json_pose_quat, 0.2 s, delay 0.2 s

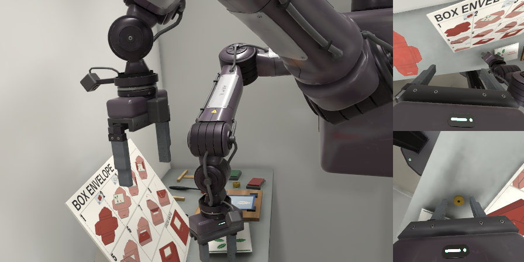R 349 84 25, 1 -1 -100, 60 80 0, 54. L 384 270 311, -1 0 -100, 0 -100 0, 110. Base. Camera 24 788 511, 44 -87 -23, -90 -43 -8
{"right": {"position": [0.349, 0.084, 0.025], "rotation": [0.004, 0.315, 0.949, -0.003], "gripper": 0.054}, "left": {"position": [0.384, 0.270, 0.311], "rotation": [0.001, 1.000, 0.002, -0.003], "gripper": 0.110}, "base": [0.000, 0.000, 0.000]}

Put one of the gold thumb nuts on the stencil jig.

{"right": {"position": [0.350, 0.083, 0.017], "rotation": [0.001, 0.315, 0.949, 0.001]}, "left": {"position": [0.384, 0.269, 0.311], "rotation": [0.000, 1.000, 0.002, -0.003]}}
